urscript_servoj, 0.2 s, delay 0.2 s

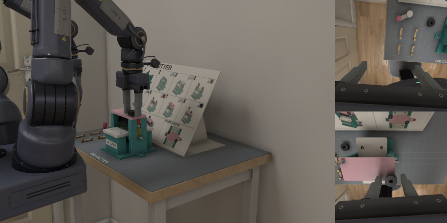R joints -70 31 -63 116 10 53 5, 367 -125 149, -1 0 -100, -1 -100 0, 44. L joints -23 6 -12 121 -21 59 17, 339 199 170, 0 -1 -100, -10 -99 1, 110. Torso joints 501. Base. Camera -352 -1029 422, 67 70 -23, 72 -69 1
servoj([-1.2300, 0.5472, -1.0977, 2.0214, 0.1781, 0.9331, 0.0847]) # right
rq_move(153) # right
servoj([-0.3956, 0.0983, -0.2069, 2.1095, -0.3692, 1.0338, 0.2923]) # left
rq_move(1) # left
set_torso([0.501])
set_base([0.000, 0.000, 0.0000])

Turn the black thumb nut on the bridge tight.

servoj([-1.0529, 0.4281, -0.8318, 2.0222, -0.0326, 0.9215, -0.6965]) # right
servoj([-0.3952, 0.0999, -0.2073, 2.1109, -0.3699, 1.0312, 0.2928]) # left
